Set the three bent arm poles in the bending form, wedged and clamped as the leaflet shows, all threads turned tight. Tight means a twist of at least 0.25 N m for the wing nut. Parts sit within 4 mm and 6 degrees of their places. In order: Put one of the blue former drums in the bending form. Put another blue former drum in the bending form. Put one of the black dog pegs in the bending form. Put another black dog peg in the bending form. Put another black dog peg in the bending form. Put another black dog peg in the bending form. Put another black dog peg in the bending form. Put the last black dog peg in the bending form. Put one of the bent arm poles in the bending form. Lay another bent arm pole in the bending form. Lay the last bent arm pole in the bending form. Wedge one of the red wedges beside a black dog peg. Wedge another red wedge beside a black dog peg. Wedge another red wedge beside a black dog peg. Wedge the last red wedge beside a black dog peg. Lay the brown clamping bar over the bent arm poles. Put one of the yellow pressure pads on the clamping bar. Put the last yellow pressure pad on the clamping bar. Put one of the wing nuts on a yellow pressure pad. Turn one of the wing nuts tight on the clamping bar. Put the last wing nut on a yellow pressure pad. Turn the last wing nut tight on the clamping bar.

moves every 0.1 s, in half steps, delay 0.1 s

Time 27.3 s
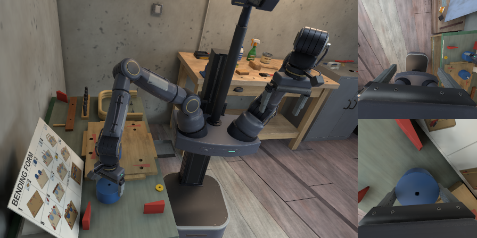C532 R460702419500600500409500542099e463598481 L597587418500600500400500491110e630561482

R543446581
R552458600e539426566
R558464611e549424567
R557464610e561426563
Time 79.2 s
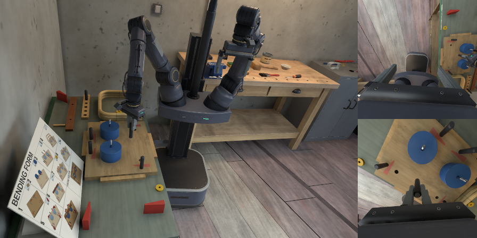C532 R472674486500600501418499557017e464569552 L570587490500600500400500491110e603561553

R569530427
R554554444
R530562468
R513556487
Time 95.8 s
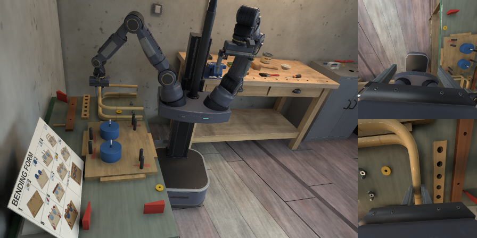C532 R407688581499600500403500474019e454570576 L570587490500600500400500491110e603561553

R521444418
R525466406
R527484401
R528492397
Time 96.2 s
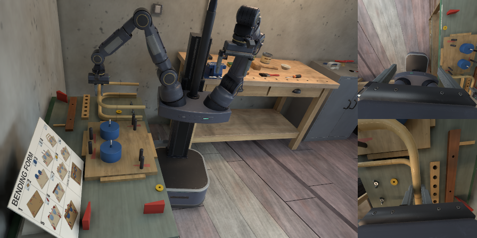C532 R411678563500600500403500474019e464564574 L570587490500600500400500491110e603561553

R528498397
R528498397
R528498394
R527498396
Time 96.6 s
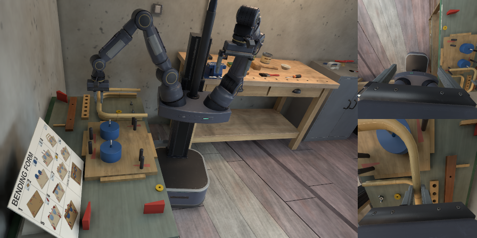C532 R416678541500600500403500474019e464564571 L570587490500600500400500491110e603561553

R527498396
R527498396
R528498397
R528498397
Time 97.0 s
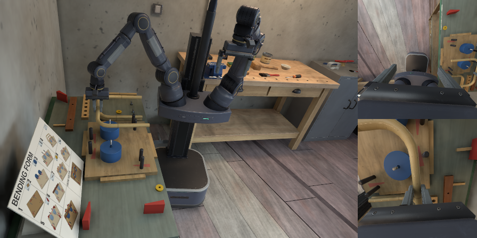C532 R421678519500600500403500474019e461567564 L570587490500600500400500491110e603561553

R527496399
R527498399
R525504406
R522510420e488534450
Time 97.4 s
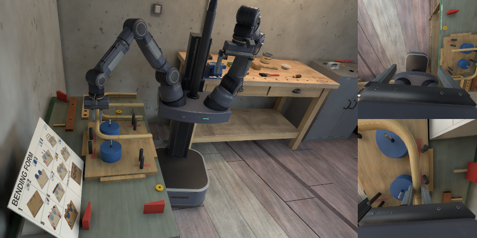C532 R426678497500600500403500474019e459572553 L570587490500600500400500491110e603561553

R516524445e486532460
R510536473e486528472
R503532494
R501522501
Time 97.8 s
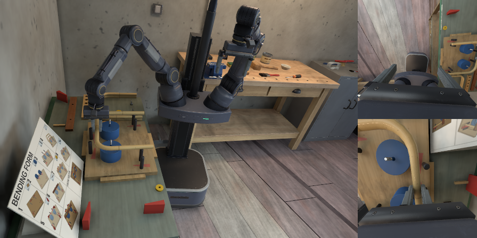C532 R429684487500600500403500474019e457578545 L570587490500600500400500491110e603561553

R500508503
hold
hold
R503506506503500500500
R501516510
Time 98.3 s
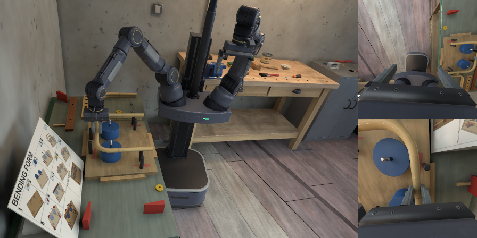C532 R429687487500600499403500474019e456580543 L570587490500600500400500491110e603561553

R501526507503500500500
R500530506
R501538501
R501544501
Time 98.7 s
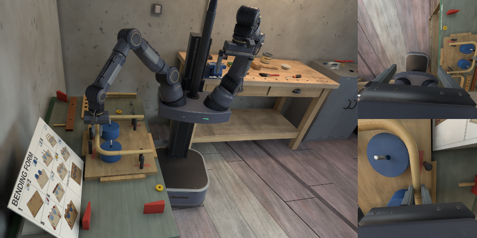C532 R429692488500600501403500474019e455582541 L570587490500600500400500491110e603561553

R503552503
R503552503
R503542503
R504530501
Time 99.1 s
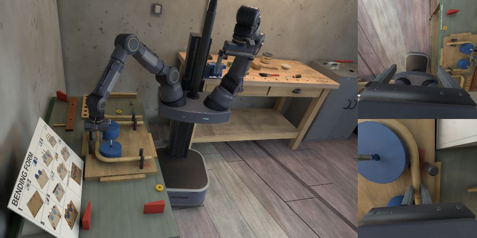C532 R429703488500600501403500474019e452588537 L570587490500600500400500491110e603561553

R503514503
hold
hold
R503498503500500500513
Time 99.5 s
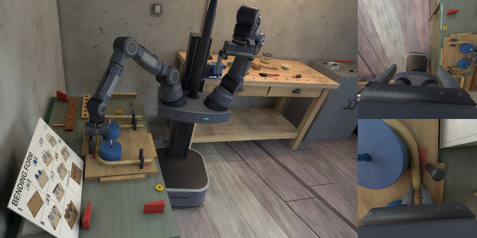C532 R429707488500600501403500474019e452591536 L570587490500600500400500491110e603561553

hold
hold
R501498501
hold
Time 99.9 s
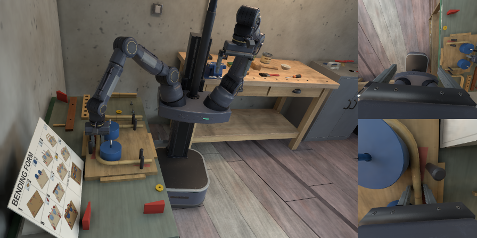C532 R429707488500600501403500474032e452590536 L570587490500600500400500491110e603561553

hold
R501482501
R500462503500500500504
R500430511
R495410527
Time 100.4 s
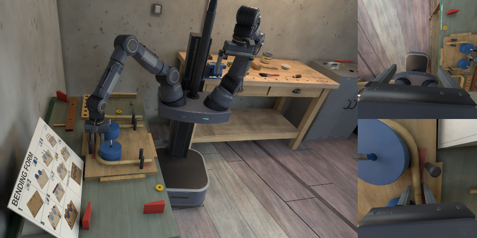C532 R429702488500600501403500474032e452588537 L570587490500600500400500491110e603561553

R489406555
R481422583
R475450606
R472476617
